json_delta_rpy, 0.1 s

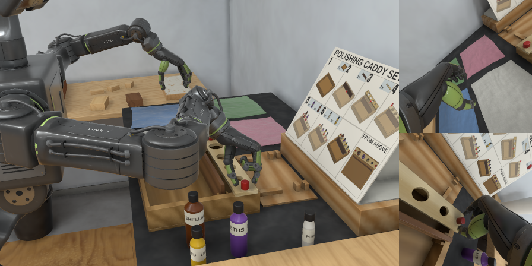R 519 -145 96, -1 -27 -96, 100 -2 -1, 17, tips 15 24 124, 15 69 126, 6 43 72, -10 40 65, -21 39 59. L 440 407 189, -1 0 -100, -100 0 1, 65, tips 15 -7 124, 21 -87 125, 4 -87 125, -13 -87 122, -28 -90 109. Base. Camera 244 -988 591, 18 91 -39, 98 -21 -5

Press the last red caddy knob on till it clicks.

{"right": {"position": {"x": 0.0, "y": -0.3, "z": 5.3}, "rotation": {"roll": 0.2, "pitch": -0.5, "yaw": 0.0}, "middle": {"middle_x": 0.1, "middle_y": -0.1, "middle_z": 1.2}}}
